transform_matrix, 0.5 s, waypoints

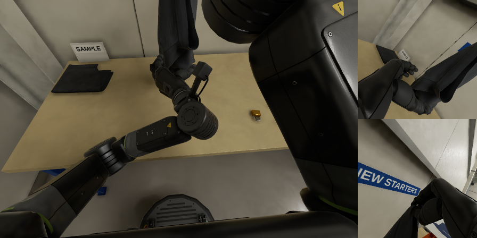R 674 -60 668, 69 -39 -62, 42 -48 77, 0, tips 15 34 122, 20 46 124, 3 43 124, -13 47 121, -28 49 109. L 478 -34 328, 93 -34 -13, -35 -93 -8, 89, tips 15 5 124, 21 -99 125, 4 -99 125, -13 -100 122, -27 -96 106. Base. Head -5 52. Camera 83 -5 586, 59 -5 -81, -9 -100 0
right matrix: 0.591 0.423 0.687 0.674 0.790 -0.475 -0.387 -0.060 0.162 0.771 -0.615 0.668; gripper: 0.000; thumb: 0.015 0.034 0.122; index: 0.020 0.046 0.124; middle: 0.003 0.043 0.124; ring: -0.013 0.047 0.121; little: -0.028 0.049 0.109
left matrix: 0.096 -0.353 0.931 0.478 -0.118 -0.932 -0.342 -0.034 0.988 -0.077 -0.131 0.328; gripper: 0.089; thumb: 0.015 0.005 0.124; index: 0.021 -0.099 0.125; middle: 0.004 -0.099 0.125; ring: -0.013 -0.100 0.122; little: -0.027 -0.096 0.106
base: 0.000 0.000 0.000
head: -0.086 0.909

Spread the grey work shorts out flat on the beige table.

right matrix: 0.591 0.423 0.686 0.674 0.790 -0.476 -0.387 -0.061 0.163 0.771 -0.616 0.668; thumb: 0.019 0.062 0.111; index: 0.019 0.028 0.115; middle: 0.005 0.038 0.120; ring: -0.013 0.048 0.121
left matrix: 0.123 -0.251 0.960 0.506 -0.087 -0.966 -0.242 -0.063 0.989 -0.054 -0.141 0.340; little: -0.027 -0.100 0.105
head: -0.084 0.907
